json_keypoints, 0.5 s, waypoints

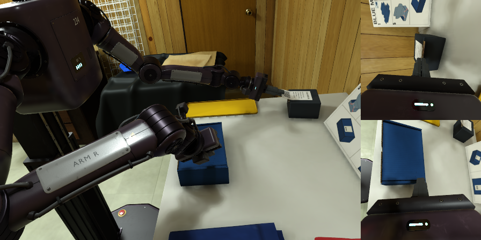R 469 -127 947, 31 57 -76, 93 0 38, 0. L 778 282 888, 93 -22 -30, -29 6 -95, 0. Base. Camera 486 -655 1405, -13 83 -54, 99 6 -15
{"right": {"points": [432.3, -196.2, 1038.0, 459.9, -127.4, 943.1, 478.5, -127.3, 950.6]}, "left": {"points": [666.3, 308.0, 923.8, 774.6, 282.2, 877.9, 780.6, 280.9, 897.2]}, "base": [0.0, 0.0, 0.000]}

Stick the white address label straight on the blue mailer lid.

{"right": {"points": [433.0, -196.6, 1037.0, 461.2, -128.0, 942.1, 479.7, -128.1, 949.7]}, "left": {"points": [539.6, 323.9, 1003.9, 646.7, 300.0, 954.2, 653.2, 298.6, 973.1]}, "base": [-0.1, 0.0, 0.000]}
